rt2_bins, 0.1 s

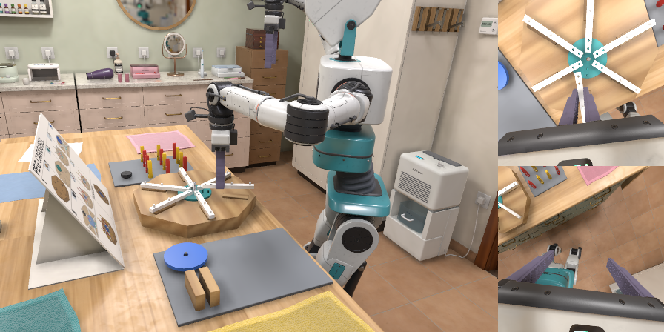R 330 -174 1250, 0 0 -100, 0 -100 0, 128. L 393 332 969, 0 0 -100, 23 -97 0, 13. Base. Camera 158 1313 1442, 14 -91 -38, -98 -17 5

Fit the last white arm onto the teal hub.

0 128 128 128 128 128 128 0 132 124 125 128 127 117 255 128 128 128
